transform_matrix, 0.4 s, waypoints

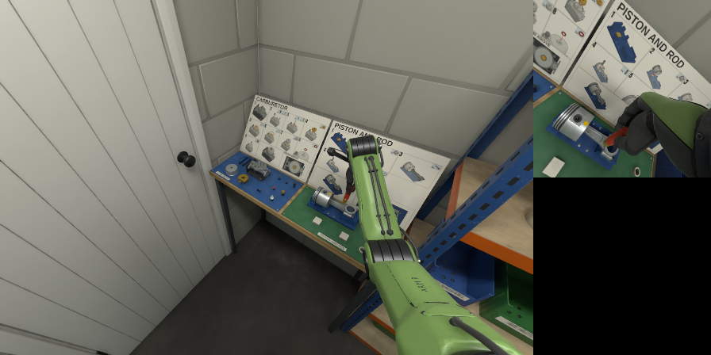R 600 -382 150, -19 10 -98, 67 -71 -20, 8, tips 15 35 124, 23 58 125, 6 58 125, -10 43 56. Base. Camera 131 -12 703, 71 -11 -69, -15 -99 0
matrix: 0.717 0.671 -0.190 0.600 0.693 -0.714 0.096 -0.382 -0.071 -0.200 -0.977 0.150; gripper: 0.008; thumb: 0.015 0.035 0.124; index: 0.023 0.058 0.125; middle: 0.006 0.058 0.125; ring: -0.010 0.043 0.056
base: 0.000 0.000 0.000

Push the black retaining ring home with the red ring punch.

matrix: 0.836 0.465 -0.292 0.505 0.492 -0.870 0.023 -0.471 -0.243 -0.163 -0.956 0.106; gripper: 0.000; thumb: 0.019 0.063 0.112; index: 0.021 0.042 0.120; middle: 0.005 0.045 0.118; ring: -0.010 0.042 0.056
